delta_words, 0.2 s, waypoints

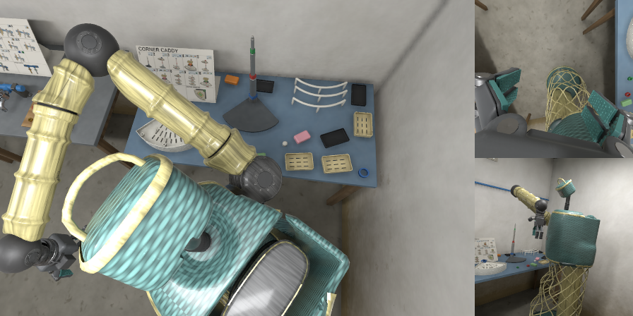R -519 799 4, 0 100 0, 63 0 78, 112. Base. Camera 1297, -6 94 35, 100 6 0

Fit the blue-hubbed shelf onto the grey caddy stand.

R away 1 tipaway 0 B555499477
